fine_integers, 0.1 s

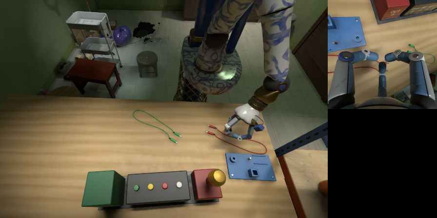R 500 16 926, 37 -43 -82, -66 -74 8, 16, tips 0 -18 131, 13 7 130, -13 8 130. Base. Camera 758 -252 1516, -55 0 -84, 0 100 -1
49950,1648,92595,25855,-9494,7507,1566,0,-1819,13067,1260,737,13010,-1261,756,13014,0,0,0

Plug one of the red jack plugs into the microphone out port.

48622,1851,90968,24807,-11266,6667,2145,0,-1929,13297,1614,906,13261,-1604,904,13271,12,13,0
